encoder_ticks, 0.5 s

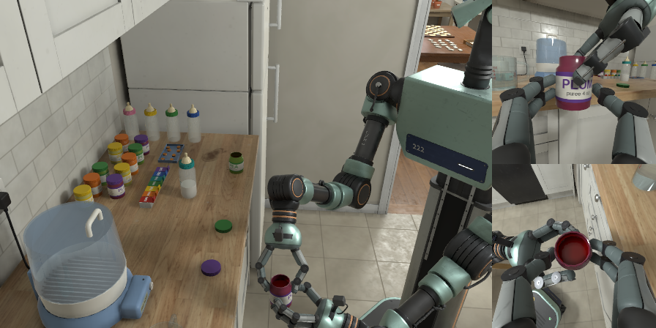R joints 31 -9 90 19 -88 58, 662 -75 986, 48 46 -74, 64 -77 -6, 46, tips 0 -33 145, 12 30 146, -12 30 146. L joints 33 -10 37 111 -63 -33, 661 -65 961, 46 -85 26, -88 -48 -2, 52, tips 0 35 145, 12 -34 147, -12 -34 147. Torso joints 735. Camera 1188 428 1753, -55 -66 -51, -77 64 0
2399,1946,3068,2259,1052,2713,46,0,-33,145,12,30,146,-12,30,146,2422,1933,2468,3309,1336,1669,52,0,35,145,12,-34,147,-12,-34,147,735

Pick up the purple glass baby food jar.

2400,1946,3068,2259,1053,2713,32,0,-27,144,12,25,145,-12,24,145,2421,1933,2470,3308,1335,1670,32,0,7,137,12,-13,141,-12,-14,141,735
